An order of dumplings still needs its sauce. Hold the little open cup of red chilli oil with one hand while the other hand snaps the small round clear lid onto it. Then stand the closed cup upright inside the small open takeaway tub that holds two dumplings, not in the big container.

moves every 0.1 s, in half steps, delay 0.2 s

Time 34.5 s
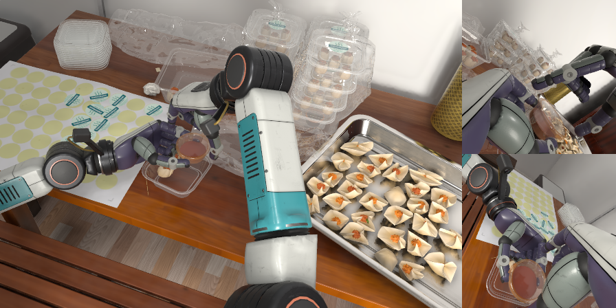C548 R492639381499600501424498565051t515501622i516596621m507536586r491532579l482532570e519623293 L491647382594500466466500406023t513483622i515423623m507466581r491470573l482469565e365660339

R499512498i500498501
R499510498t500501500i500498500r500500499 Lr501500500
R500510500t500505500i500492501m500499498r500499497l501500499
R500506500t500501500i500499500m500500501r500500499l500500501
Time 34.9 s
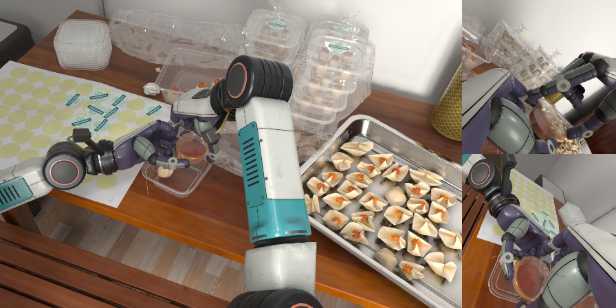C548 R492642381498600502424498565045t515504622i516591622m507536586r491532578l482532570e519624292 L491647382594500466466500406023t514483622i515423623m507466582r491470574l482469566e365660339

Rt500502500i500499500
Rt500499500i500503500l500501501
hold
hold
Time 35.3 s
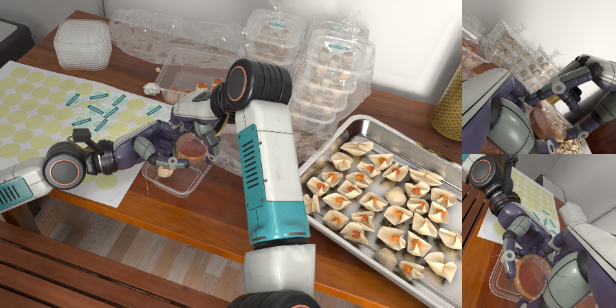C548 R492643381498600502424498565041t515506622i516589622m507536587r491532578l481532570e519624292 L491647382594500466466500406023t514483622i515423623m507466582r492470574l482468567e365660339

hold
R499498498
hold
hold
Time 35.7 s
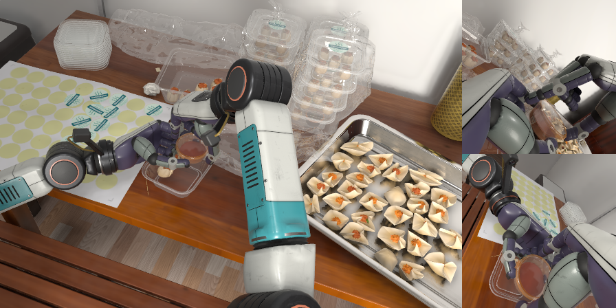C548 R492643381498600502424498565043t515506622i516590622m507536587r491532578l481532570e519624292 L491647382594500466466500406023t514483622i515423623m507466582r492470574l482468567e365660339

Rt500501500i500498500
Rt499505500i499495501
Ri499497501
Rt500503500i500497501
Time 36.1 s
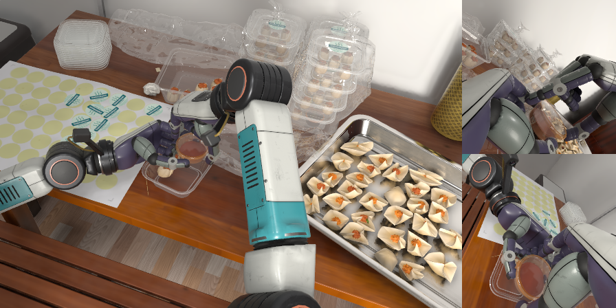C548 R492643381498600502424498565040t515507622i515588622m507536587r491532578l481532570e519624292 L491647382594500466466500406023t514483622i515423623m507466582r492470574l482468567e365660339

Ri500495501
Ri500494500
Rt500501500i500499500
Rt500503500i500501500
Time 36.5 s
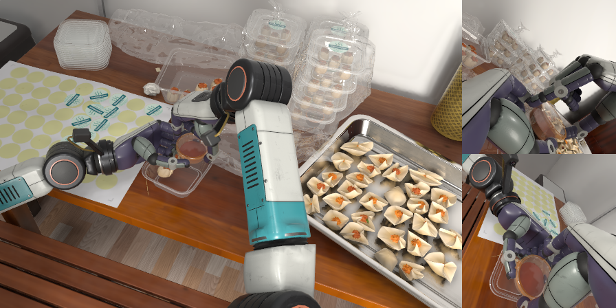C548 R492643381498600502424498565035t515510622i515583623m507536587r491532578l481532570e519624292 L491647382594500466466500406023t514483622i515423623m507466582r492470574l482468567e365660339

Ri500496501m500500499r500499499l501500500
Ri500494501m500499496r500499496l501499497
Ri500493500m500498496l502499496
Rt500503499i500495500m500498496r500499496
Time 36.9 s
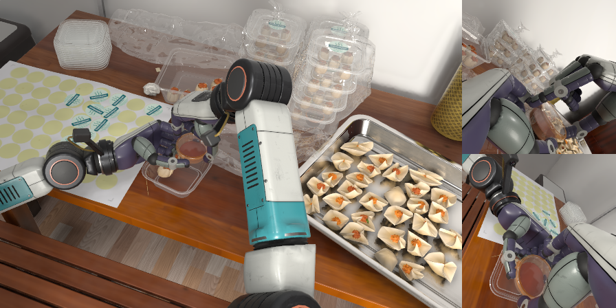C548 R492643381498600502424498565034t515511622i515583623m507536586r491531577l482532569e519624292 L491647382594500466466500406023t514483622i515424623m507466582r492470574l482468567e365660339

Rm500498496r500499496l501500497
Rr500499496
Rt500503500m500500497r500499496
hold
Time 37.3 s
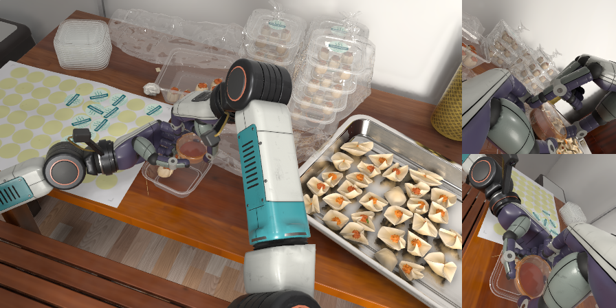C548 R492643381498600502424498565032t515512622i515583623m507533581r491530573l482531565e519624292 L491647382594500466466500406023t514483622i515424623m507466582r492470574l482468567e365660339

hold
hold
R499500498
hold
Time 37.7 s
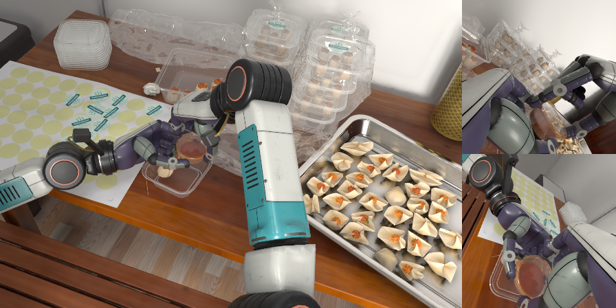C548 R492643381498600502424498565032t515511622i515582623m507534579r491529571l482531564e519624292 L491647382594500466466500406023t514483622i515424623m507466582r492470574l482468567e365660339

hold
hold
Lt500498500i500502500
Lt500499500i500499500
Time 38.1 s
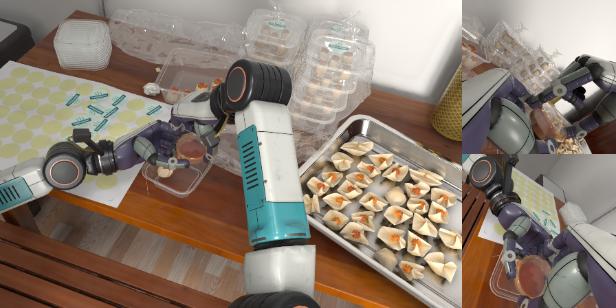C548 R492643381498600502424498565032t515511622i515582623m507534579r491529571l482531564e519625292 L491647382594500466466500406023t514483622i515424623m507466582r492470574l482468567e365660339

Lt500501500
Li500499500
Lt500501500i500499500
Lt500501500i500498500
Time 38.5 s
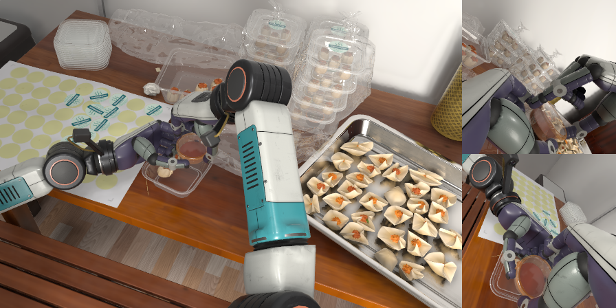C548 R492643381498600502424498565032t515511622i515582623m507534579r491529571l482531564e519625292 L491647382594500466466500406025t514485622i516423623m507466582r492470574l482468567e365660339

Lt500505500i500495500r500500501
Lt501508500i500492500m500499502r500500502l500500502
Lt501510500i500491499m500499503r499499502l500499502
Lt501511500i500491499r499499502l500499502
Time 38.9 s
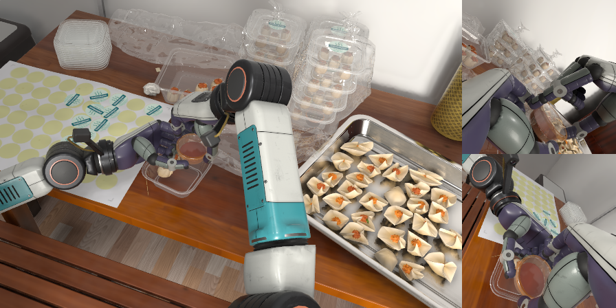C548 R492643381498600502424498565032t515511622i515582623m507534579r491529571l482531564e519625292 L491647382594500466466500406033t514489622i516418623m507465582r492470576l482468567e365660339

Lt501507500m500499503l500499502
Lt501503500
Lt501499500
Lt500498500l500500501
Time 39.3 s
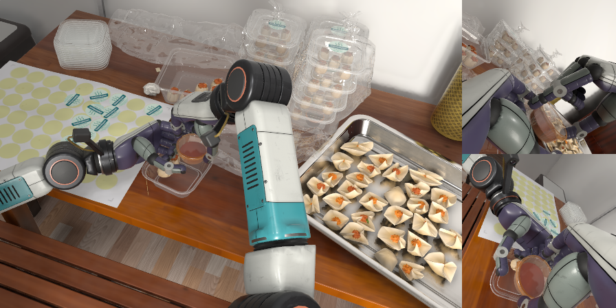C548 R492643381498600502424498565032t515511622i515582623m507534579r491529571l482531564e519625292 L491647382594500466466500406047t515499622i516409622m507464586r491468578l482468569e365660339

Lt500497500
Ll500500501
L491498503
L472498510
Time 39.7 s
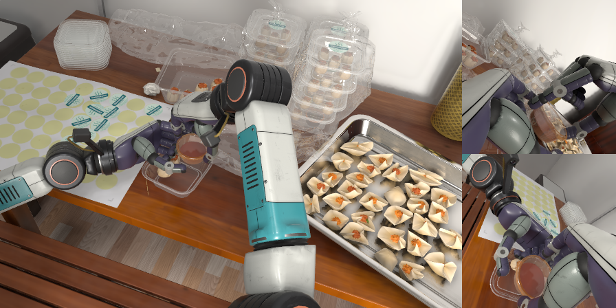C548 R492643381498600502424498565032t515511622i515582623m507534579r491529571l482531564e519625292 L491647382594500466466500406045t515496622i516409622m507464587r491468578l482468570e365660339

R499500503500502500500 L449498518
R498502505500508500500 L430496525
R494504506500514500500 L419488529
R493508509500520500500 L414480533
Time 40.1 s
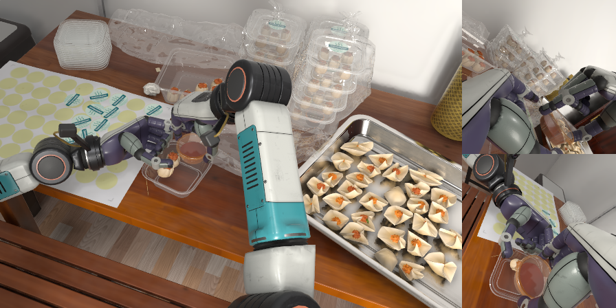C548 R492643382498600502425498567032t515511622i515582623m507534579r491529571l482531564e519625292 L480647386594500466466500406044t515496622i516409622m507464587r491468578l482468570e355658343

R492510514500524500500 L426478529
R492512518500530500500 L442480523
R492514518499534498500 L464486513
R491514516499534498500 L485492505
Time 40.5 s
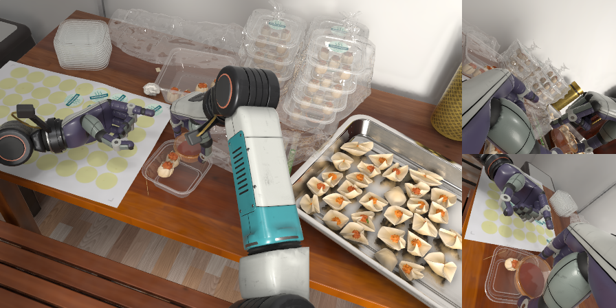C548 R490646385499600501439498579032t515511622i515582623m507534579r491529571l482531564e518627291 L464643393594500466466500406044t515496622i516409622m507464587r491468578l482468570e337649351

R493514515500534500500
R495516515500534500500
R492522514500534500500
R490534514500532500500
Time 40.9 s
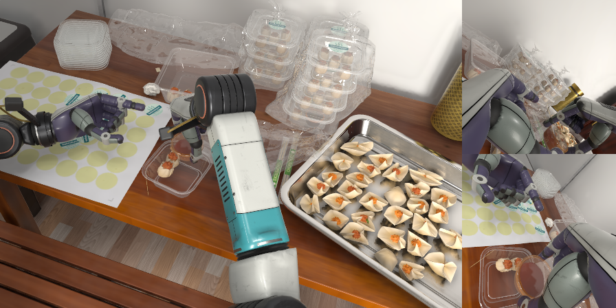C548 R489649388499600501462499593032t515511622i515582623m507534579r491529571l482531564e517629291 L462642393594500466466500406044t515496622i516409622m507464587r491468578l482468570e335647353

R492538514499528498500t499503500l501500500
R495536510499526498500
R496528506500520500500
R497518503500512500500
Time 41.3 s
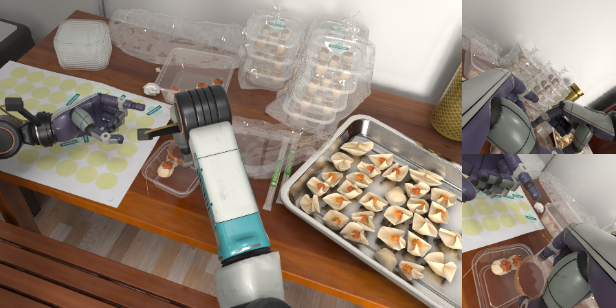C548 R487657391500600500485500599032t514511622i515582623m507534579r491529571l482531563e514634292 L462642393594500466466500406044t515496622i516409622m507464587r491468578l482468570e335647353

R499510503500508500500
R498504501
hold
hold
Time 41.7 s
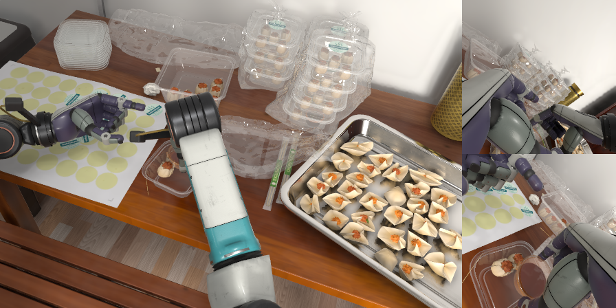C548 R487660392500600500492500600032t514511622i515582623m507534579r492529571l482531563e512635292 L462642393594500466466500406044t515496622i516409622m507464587r491468578l482468570e335647353

hold
hold
hold
hold
